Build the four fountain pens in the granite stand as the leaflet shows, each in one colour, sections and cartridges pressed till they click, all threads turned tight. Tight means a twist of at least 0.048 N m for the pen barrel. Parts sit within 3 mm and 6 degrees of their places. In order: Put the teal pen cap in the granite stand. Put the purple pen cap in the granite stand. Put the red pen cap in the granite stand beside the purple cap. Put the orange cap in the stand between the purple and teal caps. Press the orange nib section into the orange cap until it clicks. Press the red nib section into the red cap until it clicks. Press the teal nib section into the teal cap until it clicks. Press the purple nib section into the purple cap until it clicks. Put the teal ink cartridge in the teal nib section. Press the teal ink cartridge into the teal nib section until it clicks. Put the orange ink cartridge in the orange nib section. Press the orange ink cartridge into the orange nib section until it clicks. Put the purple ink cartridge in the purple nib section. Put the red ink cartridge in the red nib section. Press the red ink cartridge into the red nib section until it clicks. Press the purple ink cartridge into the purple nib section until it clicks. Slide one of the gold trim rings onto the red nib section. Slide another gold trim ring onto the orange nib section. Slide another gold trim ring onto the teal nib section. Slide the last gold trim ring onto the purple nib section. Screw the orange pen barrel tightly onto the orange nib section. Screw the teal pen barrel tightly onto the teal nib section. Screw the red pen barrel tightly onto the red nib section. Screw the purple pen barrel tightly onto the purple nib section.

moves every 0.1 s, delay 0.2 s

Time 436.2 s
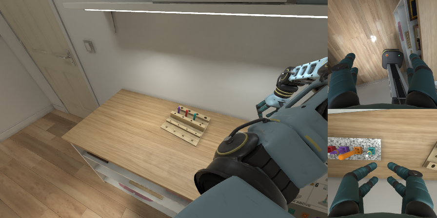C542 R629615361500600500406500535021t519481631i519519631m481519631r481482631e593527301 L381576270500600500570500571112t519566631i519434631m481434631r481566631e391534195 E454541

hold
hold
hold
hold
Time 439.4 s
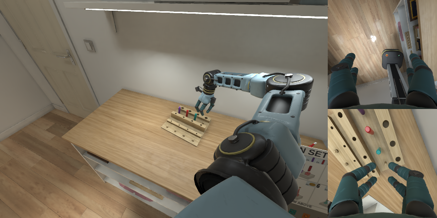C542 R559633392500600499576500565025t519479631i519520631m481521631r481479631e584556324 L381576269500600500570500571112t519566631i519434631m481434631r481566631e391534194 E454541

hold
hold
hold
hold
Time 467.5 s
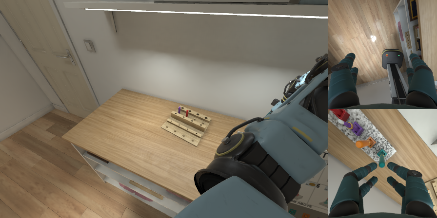C542 R636622354500600500418500443021t518481631i519519631m481518631r481481631e593529303 L381576270500600500570500571112t519566631i519434631m481434631r481566631e391534195 E454541

R496499488500429500500
R499499487500429500500
R501500487500429500500
R504501488500429500500
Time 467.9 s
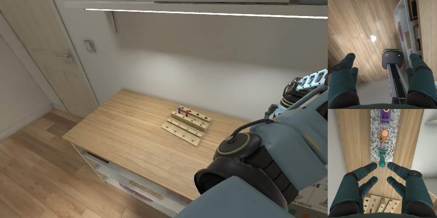C542 R634622351500600500490500400021t518481631i519519631m481518631r481481631e596529296 L381576270500600500570500571112t519566631i519434631m481434631r481566631e391534195 E454541

R506503489500429501500
R508505491500429501500
R509505492500428500500
R510505494501432500500
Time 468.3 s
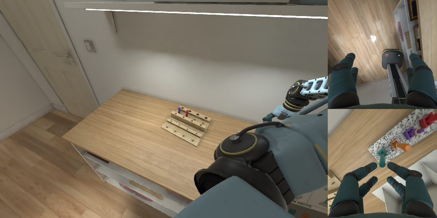C542 R635623347500600500569500427021t518481631i519519631m481518631r481481631e600532290 L381576270500600500570500571112t519566631i519434631m481434631r481566631e391535195 E454541

R507503496500452500500
hold
R501500499500492500500
hold
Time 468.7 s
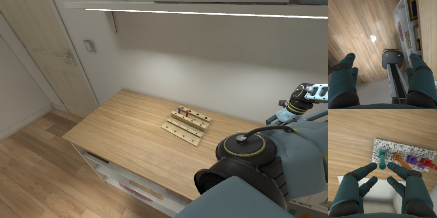C542 R638625346500600500600500490021t518481631i519519631m481518631r481481631e602537287 L381576270500600500570500571112t519566631i519434631m481434631r481566631e391535195 E454541

hold
hold
R500500498t500505500i500495500m500496500r500506500
R500501498
Ri500495500r500506500
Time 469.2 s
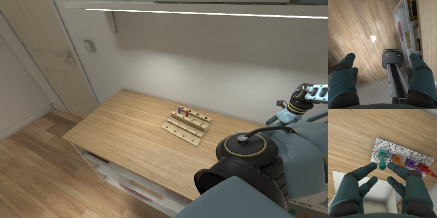C542 R638625346500600500600500494021t518481631i519518631m481518631r481481631e602537287 L381576270500600500570500571112t519566631i519434631m481434631r481566631e391535195 E454541

Rt500505500i500495500m500496501r500506500
Rt500503500i500497500m500496501r500506500
Rt500499500i500499500m500496500r500506500
R500500498t500499500m500494500r500506500
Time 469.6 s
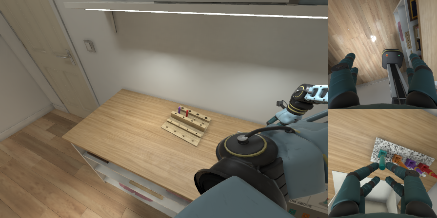C542 R638625345500600500600500493011t518487631i519514632m481513631r481489631e602537287 L381576270500600500570500571112t519566631i519434631m481434631r481566631e391535195 E454541

Rm500494500r500505500
hold
R499500499500503500500t500502499i500497499m500498499r500502499
R496500500500520500500t500505498i500492497m500494497r500507496e499498501
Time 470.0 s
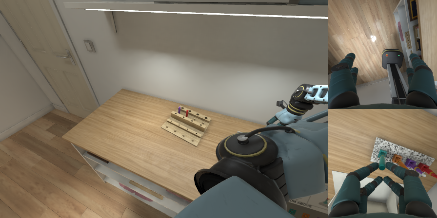C542 R638625345500600500600500493013t518485631i519514632m481508632r481494632e602537287 L381576270500600500570500571112t519566631i519434631m481434631r481566631e391535195 E454541

R493500501500540500500t500508497i500487495m500490495r500512494
R492500502500555500500t500509497i500485494m500488494r500513493
R492500503500560500500
R493500505500561500500m500488494
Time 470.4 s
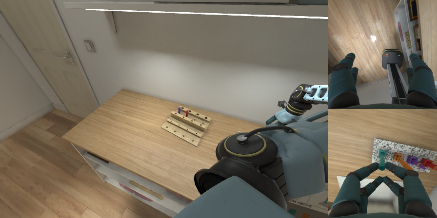C542 R637626346500600500594500465009t518487631i519512631m481507631r481495631e601535288 L381577270500600500570500571112t519566631i519434631m481434631r481566631e391535195 E454541

R494500506500561500500
R495500507500562500500
R497499508500562500500
R499500509500562500500
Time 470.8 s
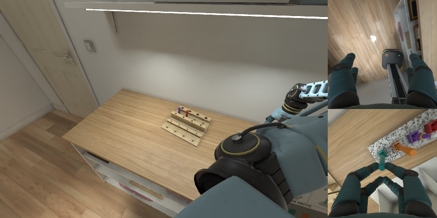C542 R634626348500600500547500412009t518487631i519512631m481507631r481496631e598532293 L381577270500600500570500571112t519566631i519434631m481434631r481566631e391535195 E454541

R500500508500558500500
R501500505500541500500
hold
hold
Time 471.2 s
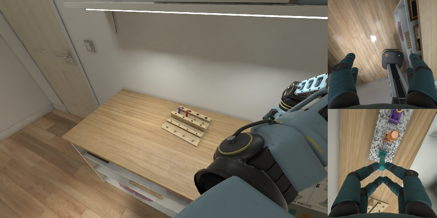C542 R634626352500600500472500404009t518487631i519512631m481507631r481496631e595530299 L381577270500600500570500571112t519566631i519434631m481434631r481566631e391535195 E454541

hold
hold
R500500500500508500500t500511495i500483492m500485492r500516491
R501501502500517500500t500519490i500471483m500473483r500527482
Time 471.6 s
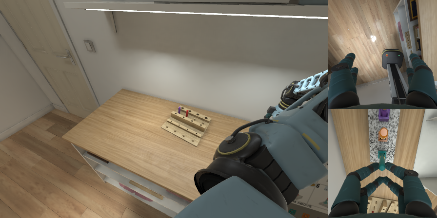C542 R634626352500600500466500406009t518487631i519512631m481507631r481496631e595530300 L381577270500600500570500571112t519566631i519434631m481434631r481566631e391535195 E454541

R501502502500523500500t500526485i500462473m500465472r500535471
R502501502500524500500i500461472m500464472r500535471
R502500502501524500500r500535471
R503500502501524500500
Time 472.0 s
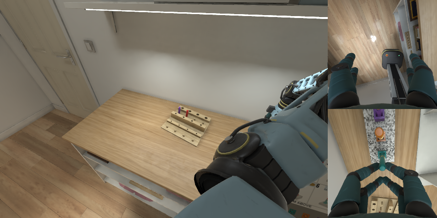C542 R634626353500600500449499414007t518489630i519512631m481506630r481497630e594531302 L381577270500600500570500571112t519566631i519434631m481434631r481566631e391535195 E454541

R503501502500524500500
R503500502500524500500
R503500502500524500500e498503504
R504500501500524500500
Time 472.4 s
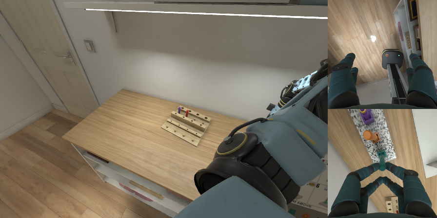C542 R635626354500600500427500432007t518489630i519512631m481506630r481497630e593531305 L381577270500600500570500571112t519566631i519434631m481434631r481566631e391535195 E454541

R504500501501524500500
R504500500501524500500
R504500500500525500500
R504500500500525500500
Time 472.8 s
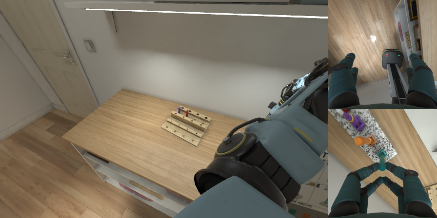C542 R636626355500600500410500456007t518489630i519512631m481506630r481497630e593532306 L381576270500600500570500571112t519566631i519434631m481434631r481566631e391534195 E454541

R504500500500524500500
R504500500500524500500
R504500499500524500500
R504500499501524500500
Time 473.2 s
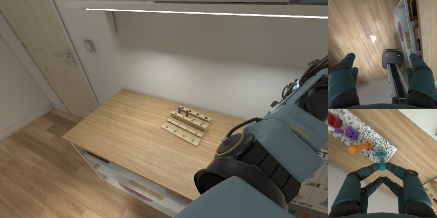C542 R638626355500600500401500484007t518489630i519512631m481506630r481497630e592532308 L381576270500600500570500571112t519566631i519434631m481434631r481566631e391534195 E454541

R504500499501524499500
R504500498500524500500
R504500498500524500500
R504500498500524500500
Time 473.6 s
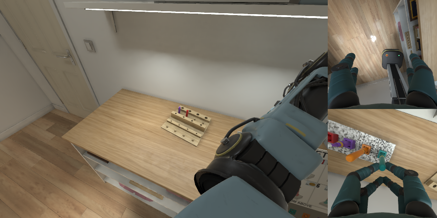C542 R639626355500600500401500513007t518489630i519512631m481506630r481497630e591533310 L381576270500600500570500571112t519566631i519434631m481434631r481566631e391534195 E454541

R499499499500493500500
hold
hold
hold
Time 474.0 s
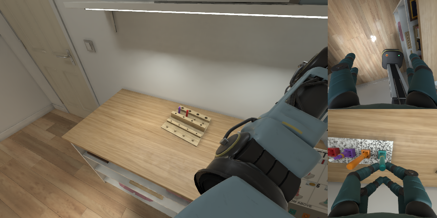C542 R640626355500600500403500525007t518489630i519512631m481506630r481497630e591533310 L381576270500600500570500571112t519566631i519434631m481434631r481566631e391534195 E454541

hold
hold
R502499499501507499500
R503499499501515499500
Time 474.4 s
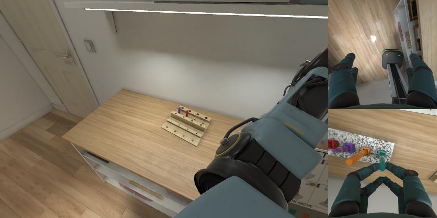C542 R639626355500600500402500518007t518489630i519512631m481506630r481497630e591533310 L381576270500600500570500571112t519566631i519434631m481434631r481566631e391534195 E454541

R504499498501520499500
R504500497500522500500
R504500497500523500500i499461471
R504500497500523500500
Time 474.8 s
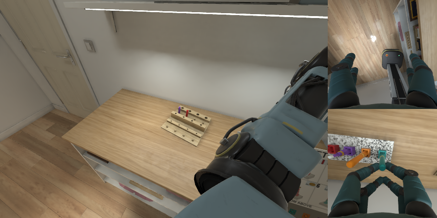C542 R640626355500600500406500534007t518489630i519512631m481506630r481497630e590533310 L381576270500600500570500571112t519566631i519434631m481434631r481566631e391534195 E454541

R503499497500523500500
R503499497500522500500
R503499496500522500500
R503499496501523500500
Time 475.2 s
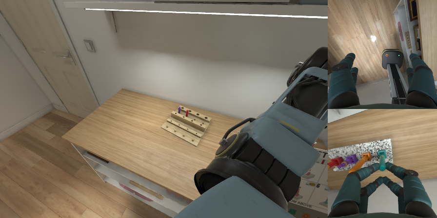C542 R641626354500600500419500558007t518489630i519512631m481506630r481497630e589534312 L381576270500600500570500571112t519566631i519434631m481434631r481566631e391534195 E454541

R503500496500523500500t501524487i499461471
R502499496500522500500
R501500497500515500500
Rt501522489i499464475m500467476r500533475
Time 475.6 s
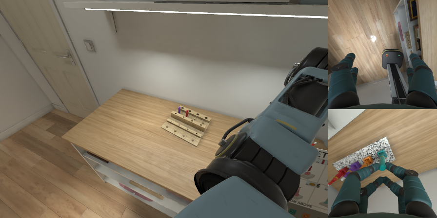C542 R642626353500600500437500578007t518489630i519512631m481506630r481497630e589534313 L381576270500600500570500571112t519566631i519434631m481434631r481566631e391534195 E454541

R500499498t501518492i498470481m500472482r500528481
Rt501520490i499467478m500469478r500531477
Rt500523487i499464474m500466474r500534473
R500499499500499500500t500524486i499462472m500465472r500535471
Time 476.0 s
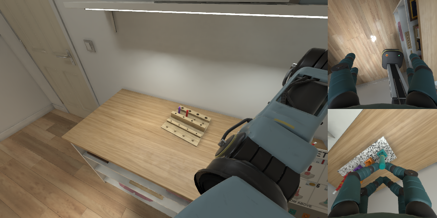C542 R643626353500600500445500584006t519488630i519511630m481506630r481497630e588534313 L381576270500600500570500571112t519566631i519434631m481434631r481566631e391534195 E454541

R499499500500492500500i499463472
R498498501500485500500t500522489i499465476m500467476r500533475
R497497501500480500500t500516493i498472483m500474484r500526483
R498496500500479499500t500510496i499481490m500483491r500517490
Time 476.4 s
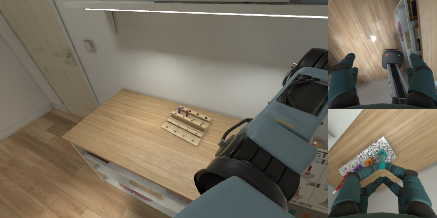C542 R642626353500600500441500581006t518489630i519511630m481506630r481497630e589534313 L381576270500600500570500571112t519566631i519434631m481434631r481566631e391534195 E454541

R498496500500485500500t500504498i500493497m500494497r500506497
R499496499500492500500t500499500i500501500m500501500r500499500
Rt500498500i500503500m500503500r500497500
R500497499t500496500i500505500m500504500r500495500
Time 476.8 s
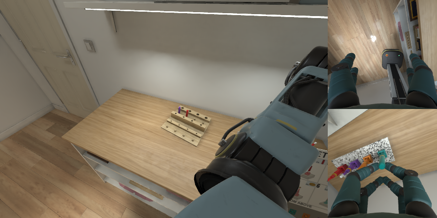C542 R642625354501600500425500566008t518487630i519511631m481507631r481496630e589533312 L381576270500600500570500571112t519566631i519434631m481434631r481566631e391534195 E454541

Rt500493500i500506500m500509500r500488500
hold
Rt500498500i500503500m500507500
Ri500501500r500495500
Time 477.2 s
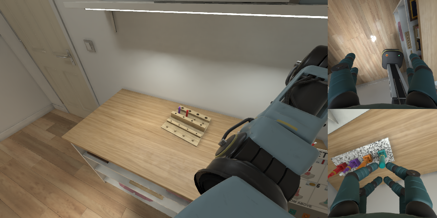C542 R642624354500600500425500566019t518482630i519517631m481513631r481489631e589533312 L381576270500600500570500571112t519566631i519434631m481434631r481566631e391534195 E454541

Rt500502501
R500498499
R500490499
R500481498
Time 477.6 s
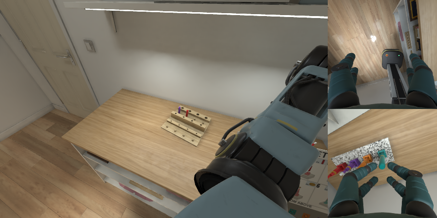C542 R642624354500600500425500566021t518482631i519519631m481518631r481482631e589533312 L381576270500600500570500571112t519566631i519434631m481434631r481566631e391534195 E454541

R500475498
R500475498
R500482498
hold
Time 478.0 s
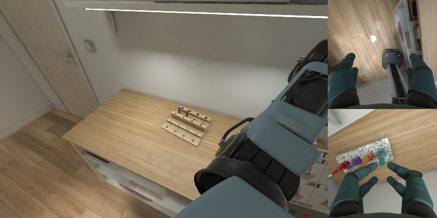C542 R642617354501600500425500566021t518482631i519519631m481518631r481482631e588529311 L381576270500600500570500571112t519566631i519434631m481434631r481566631e391534195 E454541

R500497499
hold
hold
B501500500
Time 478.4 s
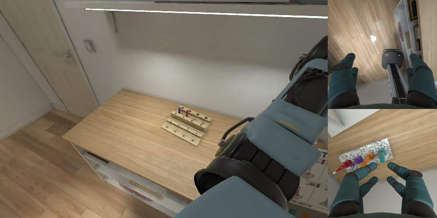C542 R642615354500600500425500566021t518482631i519519631m481518631r481482631e587528310 L381576270500600500570500571112t519566631i519434631m481434631r481566631e391534195 E454541

B508503499
B521508498
B534513497
B542516496
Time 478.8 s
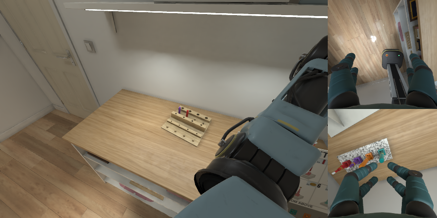C542 R640616354500600500425500566021t518482631i519519631m481518631r481482631e586528311 L380575270499600500570500571112t519566631i519434631m481434631r481566631e390535195 E454541

B542516496
B535514496
B523509498
hold
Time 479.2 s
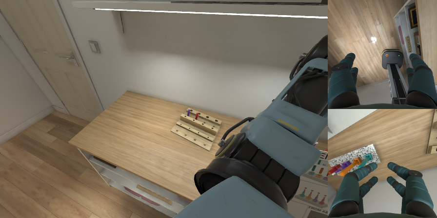C542 R642614354501600500425501566021t518482631i519519631m481518631r481482631e590527309 L382577269501600499570500571112t519566631i519434631m481434631r481566631e393534194 E454541

hold
hold
hold
hold
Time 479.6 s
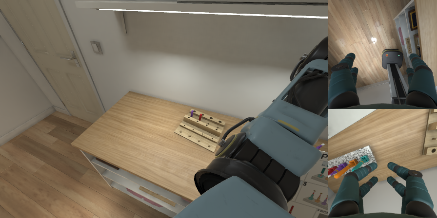C542 R641616354500600500425500566021t518482631i519519631m481518631r481482631e586528311 L381575269500600500570500571112t519566631i519434631m481434631r481566631e390534195 E454541

hold
hold
hold
hold
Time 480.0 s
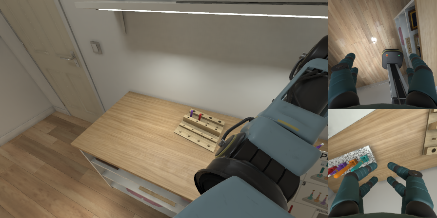C542 R642615354501600500425501566021t518482631i519519631m481518631r481482631e588528310 L381577269500600500570500571112t519566631i519434631m481434631r481566631e392534194 E454541

hold
hold
hold
R492493503500489500500t500498500i500502500m500502500r500498500
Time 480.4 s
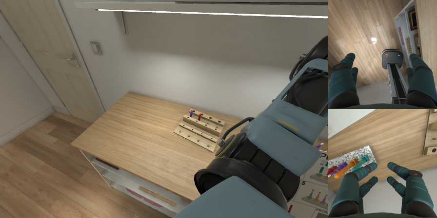C542 R641615354500600500425500566021t518482631i519519631m481518631r481482631e587528310 L381576270500600500570500571112t519566631i519434631m481434631r481566631e391534195 E454541

R483489508500476500500
R471492515500460500500t500498500
R462500519500448500500
R457506520500441500500
